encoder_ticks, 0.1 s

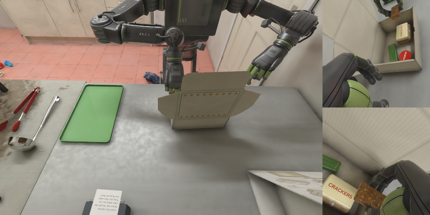R joints 82 36 -85 112 52 -83 73, 490 -89 114, -6 -1 -100, 100 7 -6, 31, tips 15 23 124, 24 68 125, 6 69 125, -10 43 56, -22 42 51. L joints 64 63 -51 113 90 -70 -11, 454 216 174, 3 -1 -100, -57 82 -2, 36, tips 15 -21 125, 24 -72 125, 6 -72 125, -10 -40 66, -21 -39 59. Torso joints 379. Base. Camera 952 -154 588, -63 0 -77, -1 100 1
2986,2456,1079,3327,2641,1105,2884,31,15,23,124,24,68,125,6,69,125,-10,43,56,-22,42,51,2773,2764,1465,3331,3077,1250,1923,36,15,-21,125,24,-72,125,6,-72,125,-10,-40,66,-21,-39,59,379,0,0,2048

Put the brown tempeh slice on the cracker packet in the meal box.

2987,2366,1060,3292,2621,1088,2939,16,15,31,123,23,64,125,6,65,124,-10,43,55,-21,42,51,2774,2764,1466,3331,3078,1249,1923,35,15,-22,125,24,-72,125,6,-72,125,-10,-40,66,-21,-39,59,379,0,0,2048
